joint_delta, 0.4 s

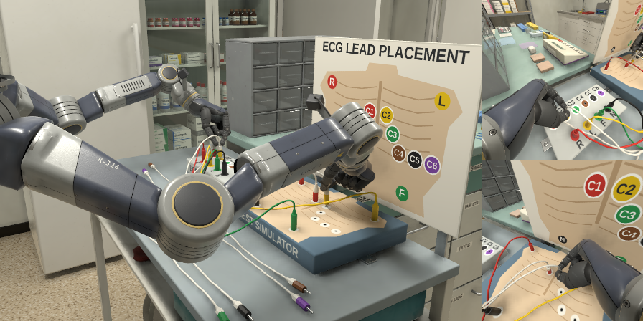R joints 32 71 -52 45 85 -67 0, 691 -198 89, -10 57 -82, 98 18 0, 0, tips 16 39 124, 16 54 125, 6 44 72, -10 40 63, -21 39 57. L joints 39 69 -53 53 88 -71 -2, 652 211 90, -15 -56 -82, -97 26 0, 0, tips 15 -38 124, 16 -56 125, 7 -43 74, -10 -41 66, -22 -39 59. Torso joints 527. Base. Camera 108 -844 422, 48 82 -31, 86 -51 -1

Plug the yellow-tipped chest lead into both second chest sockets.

R493488502480498508478500t501516494i503486494m500500496r500500496l501501497 L491487501480496510479500t502481492i503517492m500500494r500500495l501499497 B500500500
